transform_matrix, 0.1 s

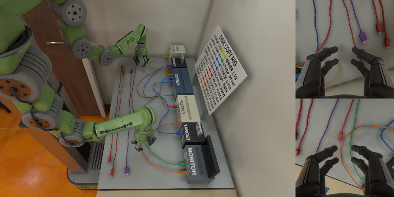R 400 -165 877, -1 2 -100, 85 52 0, 34, tips 19 -25 146, 18 25 147, -18 25 147, -18 -25 147. L 375 479 875, -2 -4 -100, -91 42 0, 34, tips 19 25 147, 18 -25 147, -18 -25 147, -18 25 147. Base. Camera 397 -522 1677, 2 63 -77, 100 -1 2
right matrix: -0.520 0.854 -0.010 0.400 0.854 0.520 0.015 -0.165 0.018 -0.001 -1.000 0.877; gripper: 0.034; thumb: 0.019 -0.025 0.146; index: 0.018 0.025 0.147; middle: -0.018 0.025 0.147; ring: -0.018 -0.025 0.147
left matrix: -0.415 -0.910 -0.019 0.375 -0.909 0.415 -0.040 0.479 0.044 0.000 -0.999 0.875; gripper: 0.034; thumb: 0.019 0.025 0.147; index: 0.018 -0.025 0.147; middle: -0.018 -0.025 0.147; ring: -0.018 0.025 0.147
base: 0.000 0.000 0.000

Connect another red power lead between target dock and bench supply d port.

right matrix: -0.380 0.925 -0.012 0.377 0.925 0.380 0.021 -0.153 0.024 -0.003 -1.000 0.875; index: 0.018 0.025 0.146
left matrix: -0.255 -0.967 -0.012 0.349 -0.966 0.255 -0.034 0.517 0.036 0.003 -0.999 0.873; thumb: 0.019 0.025 0.146
